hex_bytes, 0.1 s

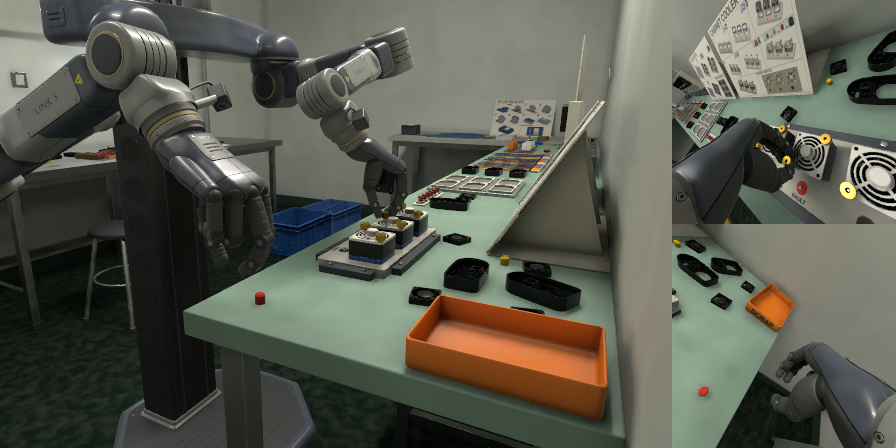R -109 168 483, -1 100 0, 88 1 -47, 24, tips 15 28 125, 24 66 126, 7 66 126, -10 40 66, -21 39 59. L 90 199 840, 0 100 0, -94 0 -34, 8, tips 15 -36 124, 24 -60 125, 6 -59 125, -10 -40 63, -21 -39 58. Base. Camera 267, 0 26 97, 100 0 0

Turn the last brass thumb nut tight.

7FC801802800800800C038008008008008008008008008008008008008008008008017FB7FF8007FFA2BFFF8008008008008008008008008008008007F2800800800800800800
